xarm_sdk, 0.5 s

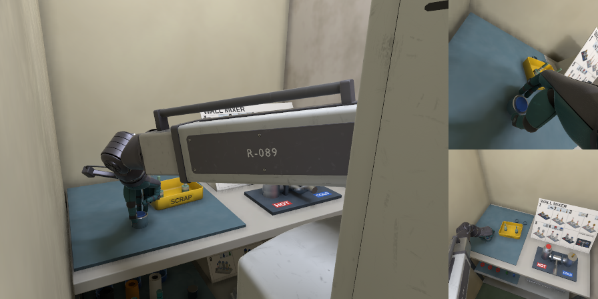R 611 255 43, 1 0 -100, 89 -46 0, 44, tips 15 18 122, 24 76 123, 7 78 122, -8 32 78, -18 32 70. Base. Camera -147 353 433, 88 -39 -28, -40 -92 2
arm.set_servo_cartesian([611.3, 255.4, 42.7, 179.8, -0.2, 62.4])
arm.set_gripper_position(397)
arm.move_thumb(15.3, 18.5, 121.7)
arm.move_index(23.8, 76.4, 122.8)
arm.move_middle(6.6, 77.6, 122.4)
arm.move_ring(-8.4, 31.6, 78.4)
arm.move_little(-18.0, 32.1, 70.1)
base.move(0.0, 0.0, 0.0)

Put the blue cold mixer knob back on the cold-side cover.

arm.set_servo_cartesian([611.1, 255.3, 34.2, 179.8, -0.3, 62.4])
arm.set_gripper_position(335)
arm.move_thumb(15.3, 21.0, 121.8)
arm.move_index(23.8, 73.9, 122.8)
arm.move_middle(6.6, 74.6, 122.8)
arm.move_ring(-8.4, 31.2, 77.7)
arm.move_little(-18.1, 32.6, 71.1)
